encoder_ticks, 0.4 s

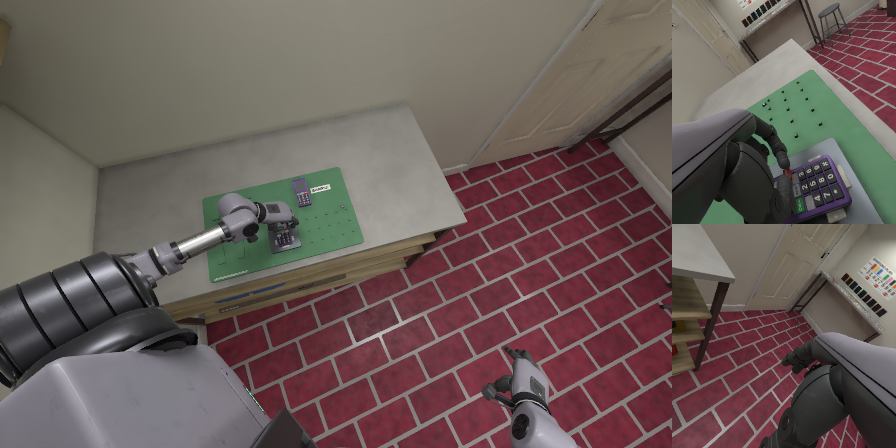R joints -9 36 105 -151 56 -170, 428 -319 131, 0 0 -100, 100 0 0, 96, tips 15 -12 123, 26 105 124, 5 106 125, -16 106 122, -40 102 103. L joints -28 36 105 47 -39 -20, 317 397 43, -2 -4 -100, -93 36 0, 1, tips 15 -34 108, 22 -56 110, 5 -44 64, -12 -42 58, -28 -39 52. Torso joints 621. Base. Head 45 68. Camera 201 40 889, 27 27 -92, 70 -71 0
1942,2455,3241,330,2690,119,96,15,-12,123,26,105,124,5,106,125,-16,106,122,-40,102,103,1726,2456,3238,2588,1605,1823,1,15,-34,108,22,-56,110,5,-44,64,-12,-42,58,-28,-39,52,621,0,0,2048,2554,2818

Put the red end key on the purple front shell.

1942,2455,3241,330,2690,119,96,15,-12,123,26,105,124,5,106,125,-16,106,122,-40,102,103,1734,2446,3223,2594,1605,1806,0,16,-38,107,22,-53,108,5,-45,65,-12,-42,58,-27,-39,52,621,0,0,2048,2554,2818
